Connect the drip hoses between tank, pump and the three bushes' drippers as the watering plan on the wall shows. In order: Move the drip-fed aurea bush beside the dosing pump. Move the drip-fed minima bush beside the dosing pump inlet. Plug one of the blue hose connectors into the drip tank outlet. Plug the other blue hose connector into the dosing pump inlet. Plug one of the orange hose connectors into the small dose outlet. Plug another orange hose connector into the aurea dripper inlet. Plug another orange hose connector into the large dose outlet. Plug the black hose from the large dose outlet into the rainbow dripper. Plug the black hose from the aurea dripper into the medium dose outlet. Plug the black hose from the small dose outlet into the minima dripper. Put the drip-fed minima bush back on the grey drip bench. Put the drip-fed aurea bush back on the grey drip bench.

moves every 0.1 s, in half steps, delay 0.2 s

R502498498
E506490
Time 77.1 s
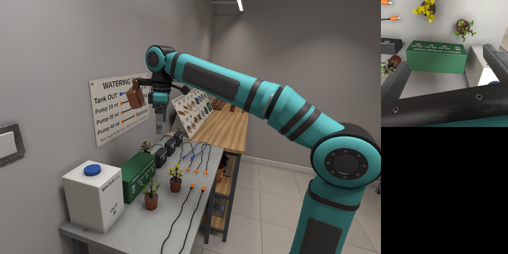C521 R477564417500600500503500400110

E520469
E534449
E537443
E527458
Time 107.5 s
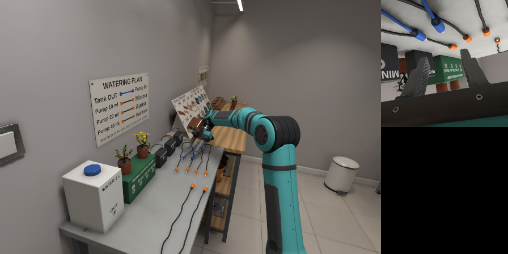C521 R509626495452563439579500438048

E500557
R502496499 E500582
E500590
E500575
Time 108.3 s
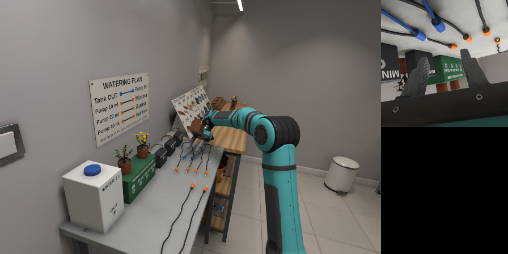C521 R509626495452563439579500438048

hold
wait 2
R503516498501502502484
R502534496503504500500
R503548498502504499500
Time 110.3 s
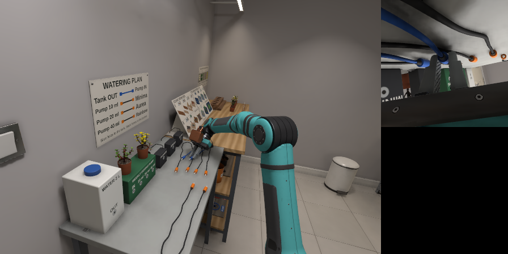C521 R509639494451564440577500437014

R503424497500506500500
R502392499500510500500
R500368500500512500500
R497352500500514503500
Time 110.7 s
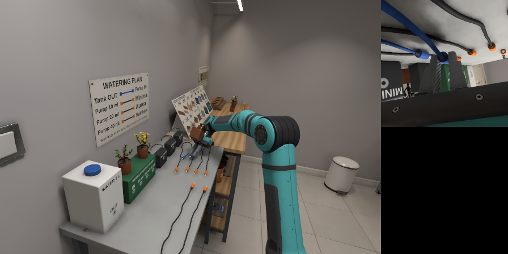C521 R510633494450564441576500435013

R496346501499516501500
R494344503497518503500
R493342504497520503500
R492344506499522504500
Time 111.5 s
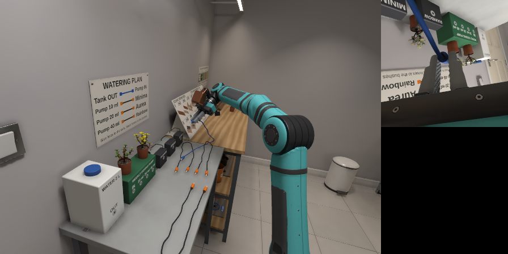C521 R507581496438562453561500421013

R493342507498522503500
R491342506499522506500
R492342507499522506500
R492342507499522506500
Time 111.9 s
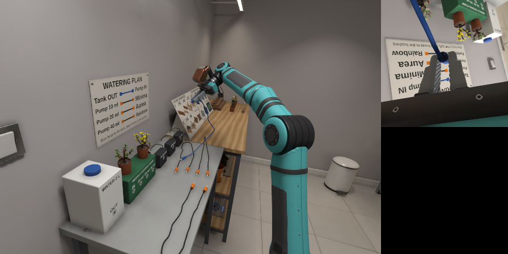C521 R506553498431561461549500413013

R491344505498524504500
R487344499498524504500
R481350482499526504500
R471358460500528506500
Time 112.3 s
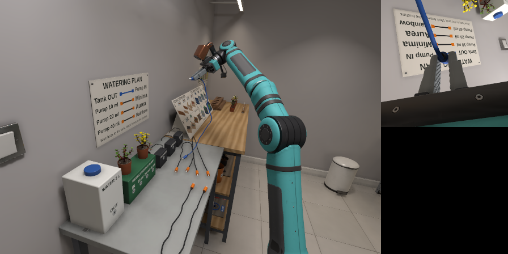C521 R504525499425560471537500407013

R463380430500530506500
R455408402499530504500
R451438382500528502500
R449464376502526502500
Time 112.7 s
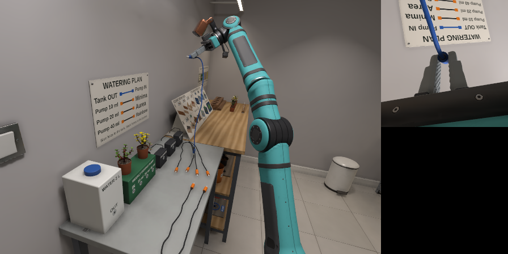C521 R499501494421558483520500402013

R451484373502524502500
R449494369502524502500
R448498363500526500500
R446500361500526500500
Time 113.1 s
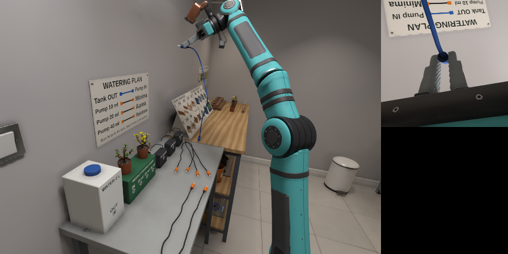C521 R489493473418557496505500400013

R446500360500524500500
R446500359502524500500
R447500363502524500500
R451498374500522500500
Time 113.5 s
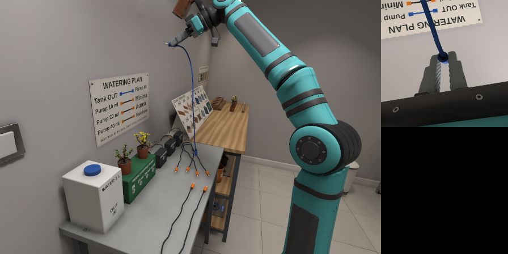C521 R479493448418557509489500401013

R459498390500518500500
R469498415500514500500
R480498439500510502500
R489498468
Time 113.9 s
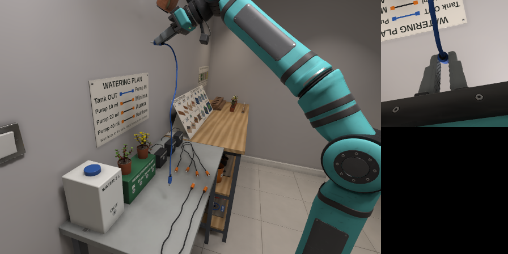C521 R470493426421558520476500403013

hold
R501498498
hold
hold
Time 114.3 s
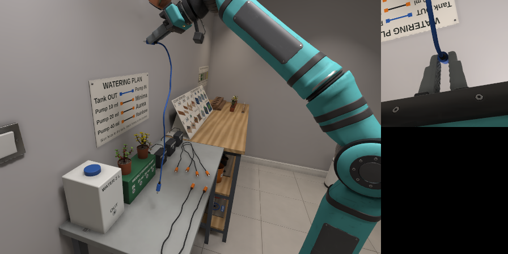C521 R467493418421557524471500404013

hold
hold
hold
hold
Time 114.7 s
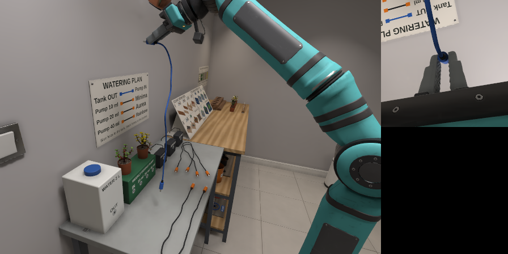C521 R467493418421557524471500404013

hold
hold
hold
hold
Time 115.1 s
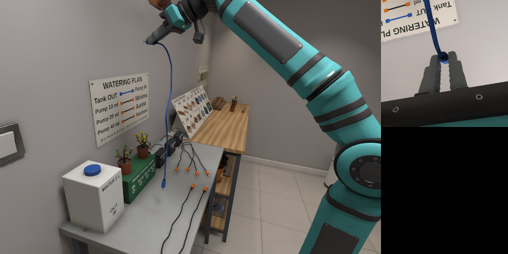C521 R467493418421557524471500404013

hold
hold
hold
hold
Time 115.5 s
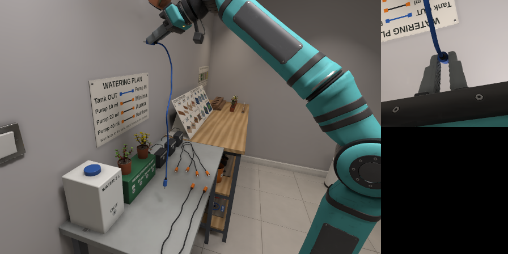C521 R467493418421557524471500404013

hold
hold
hold
hold
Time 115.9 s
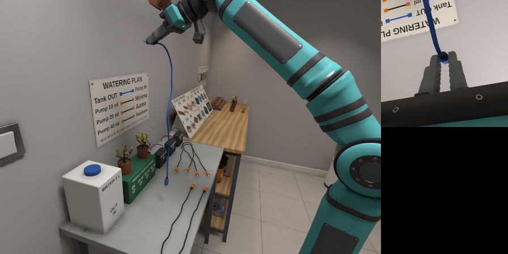C521 R467493418421557524471500404013

hold
hold
hold
hold
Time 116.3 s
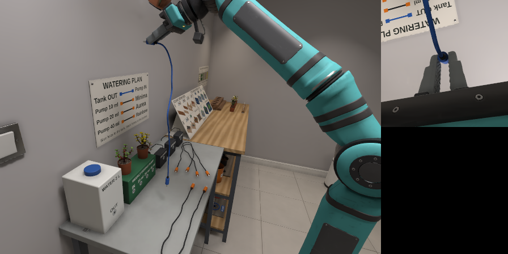C521 R467493418421557524471500404013

hold
hold
hold
hold
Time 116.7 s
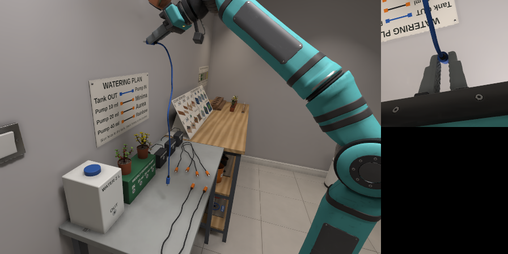C521 R467493418421557524471500404013

hold
hold
hold
hold
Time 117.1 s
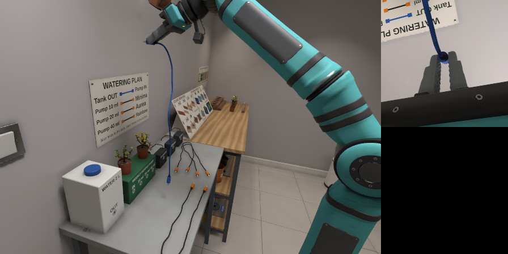C521 R467493418421557524471500404013

hold
hold
hold
hold
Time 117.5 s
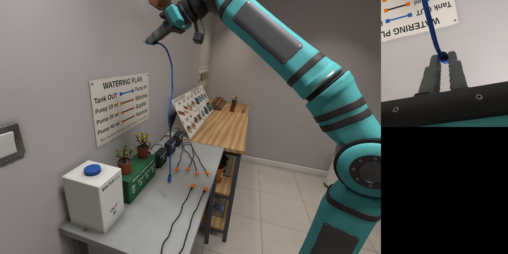C521 R467493418421557524471500404013

hold
hold
hold
hold
